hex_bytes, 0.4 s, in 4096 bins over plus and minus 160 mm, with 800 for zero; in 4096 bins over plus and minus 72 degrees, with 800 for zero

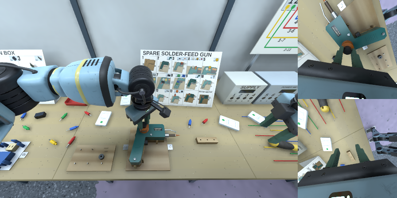R 395 334 183, 0 100 0, -25 0 -97, 50. L -21 392 250, 0 100 0, -73 0 -68, 25. Base. Head 0 45. Camera 498, 0 71 71, 100 0 0

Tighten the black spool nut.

8008008008008008008C58047FD7FD8027FEAC9D31800800800800800
